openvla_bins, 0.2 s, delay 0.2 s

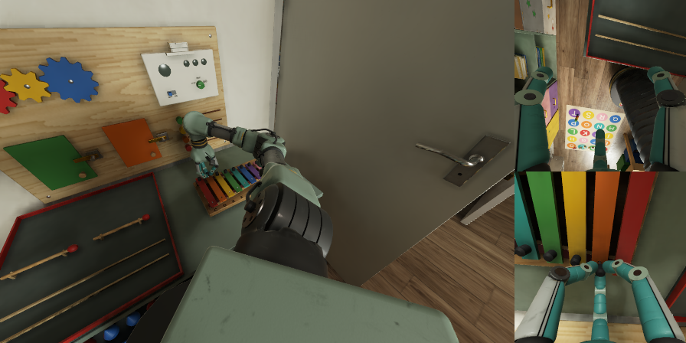R -223 7 769, 0 75 66, -99 9 -11, 8, tips 0 -12 146, 11 6 146, -11 6 146. L -565 257 159, 0 75 66, 27 -64 72, 142, tips 0 82 147, 71 -41 147, -71 -41 147. Base. Head -75 41. Camera 590, 0 -75 -66

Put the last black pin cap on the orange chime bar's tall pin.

128 130 130 128 128 128 0 128 128 128 128 128 128 128 128 128 128 128 128 128 128 128 255 128 128 128 128 128 128 128 128 128 128 128 128 128 128
